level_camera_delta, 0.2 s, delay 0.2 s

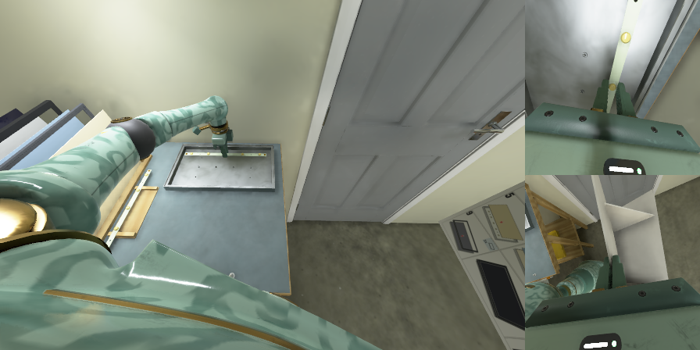R 536 221 17, -3 90 43, 99 9 -12, 3. L -163 534 555, 0 100 0, 1 0 100, 15. Base. Head 22 51. Camera 557, 0 78 63, 100 0 0

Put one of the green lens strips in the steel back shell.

R500499499500500500497 L500507501501500500494 B500500500
